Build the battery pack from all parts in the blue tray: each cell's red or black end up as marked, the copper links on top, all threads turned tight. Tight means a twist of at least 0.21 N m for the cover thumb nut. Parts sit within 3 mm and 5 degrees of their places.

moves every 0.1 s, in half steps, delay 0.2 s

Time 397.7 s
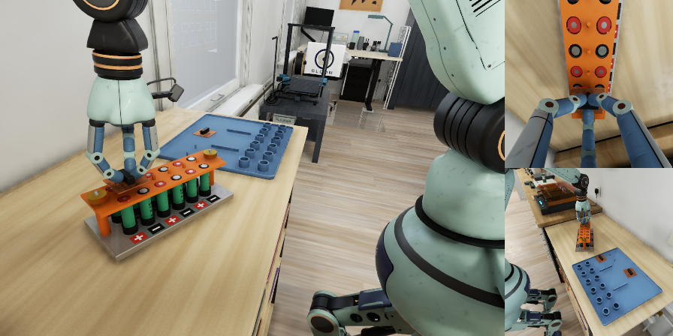C529 R457561350495600499532500405010t500488646i508502646m483509647e537459356

R500510500
R500506500
hold
hold
hold
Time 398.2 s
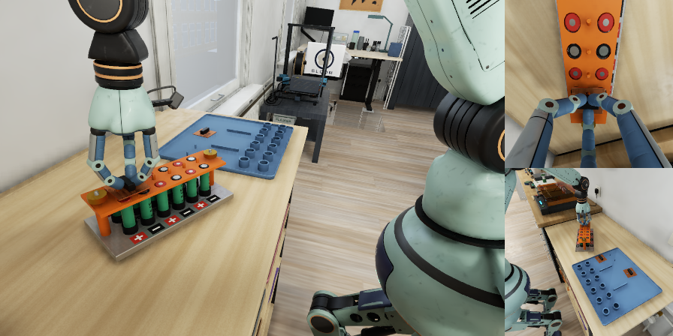C529 R457563350495600499532500405010t500488646i508502646m483509647e536459355

R500498500t500498500i500502499m503499498
R500496500t500493500i507506500m499502499
R500494500t500490501i512509501m497503500
R500490500t500491501i511509501m497503500
R501484502i507505500
R501474510500504500500i503502500
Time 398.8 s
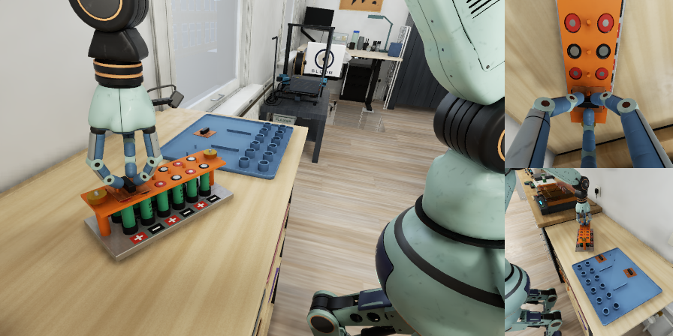C529 R457562350495600499532500405024t500479646i516509646m482511646e537459356

R504470526500510500500m499500500
R507478559499520498500
R509490587499528498500
R513500603499534498500
R513506605499534498500
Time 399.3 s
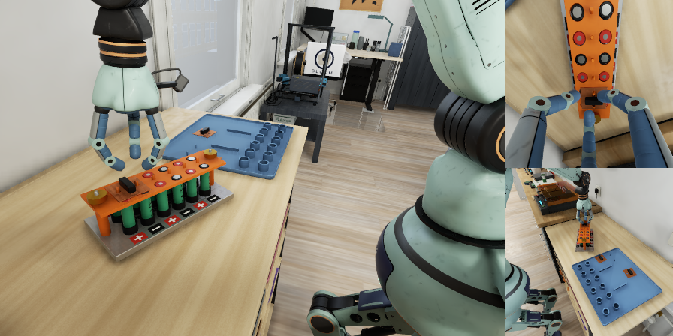C529 R458556359495600499521500402031t500476647i520512647m480512646e540457360

R513508603499534498500
R513510603499534498500
R513512603499534498500
R513514603501534497500
R513514603501534497500
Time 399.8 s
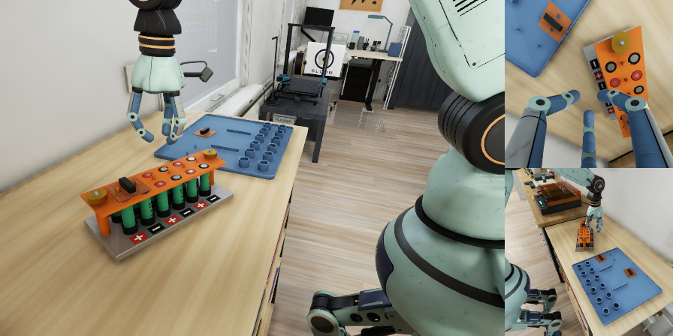C529 R462558388496600498489498401031t500476647i520512647m480512647e540458370

R514514601501532497500
R512514601502532499500
R513516603500534500500
R513518603499534498500
R512518601501534497500
